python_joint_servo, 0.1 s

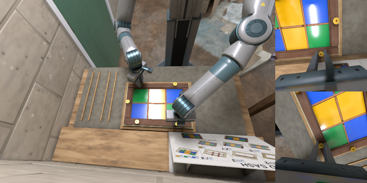R joints 1 23 -14 113 24 -107 142, 427 -291 74, 0 0 -100, 86 -50 0, 21. L joints 64 -9 -98 37 -104 68 -127, 673 -72 75, 0 0 -100, -5 100 0, 22. Torso joints 923. Base. Camera 880 -162 881, -44 -15 -89, -8 99 -13
right.servo_j([0.024, 0.407, -0.239, 1.980, 0.424, -1.870, 2.483])
right.gripper.move(0.021)
left.servo_j([1.118, -0.151, -1.702, 0.638, -1.808, 1.181, -2.222])
left.gripper.move(0.022)
torso.move(0.923)
base.move(0.000, 0.000, 0.000)

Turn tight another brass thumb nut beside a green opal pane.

right.servo_j([0.002, 0.313, -0.150, 1.983, 0.323, -1.913, 2.741])
right.gripper.move(0.000)
left.servo_j([1.123, -0.152, -1.719, 0.637, -1.792, 1.177, -2.589])
left.gripper.move(0.000)
